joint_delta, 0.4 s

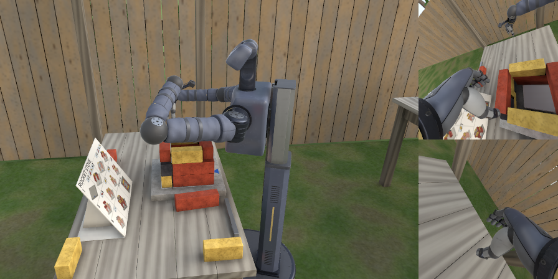R joints 56 55 -56 69 41 -64 55, 642 -515 109, 0 0 -100, 78 -63 0, 72, tips 15 3 124, 21 90 125, 4 90 125, -12 91 122, -28 92 108. L joints 102 46 -73 131 86 -76 52, 398 63 368, -3 -6 -100, -79 62 -1, 72, tips 15 -3 125, 21 -90 126, 4 -90 125, -13 -91 121, -27 -91 109. Torso joints 649. Base. Camera -120 1439 951, 21 -88 -43, -97 -23 0

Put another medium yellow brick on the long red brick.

R500500500501499500501501t500500500i500500500m500500500r500499500l500500500 L500663533506529456491501t500500500i500500500m500500500r500500500l500499500 B500500500
